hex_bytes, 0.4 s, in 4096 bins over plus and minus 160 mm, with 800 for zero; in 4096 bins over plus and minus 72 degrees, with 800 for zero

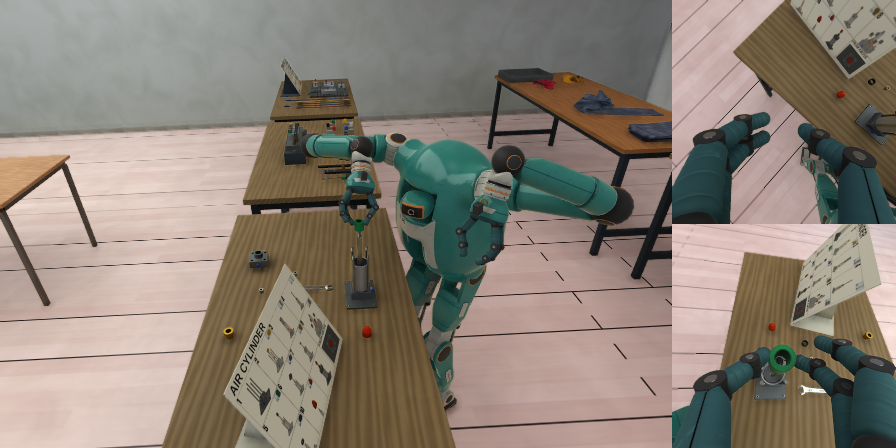R 46 646 1117, -8 72 -69, -98 -17 -7, 35, tips 0 -23 146, 12 40 146, -12 17 147. L 312 601 852, -31 91 -29, -67 2 74, 30, tips 0 24 146, 12 -23 147, -12 -23 147. Base. Camera 940, -2 51 86, 100 3 0

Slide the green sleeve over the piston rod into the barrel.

7557CA8F9800800800D7E800800800800800800800800800800800800800800800C30800800800800800800800800800800800800
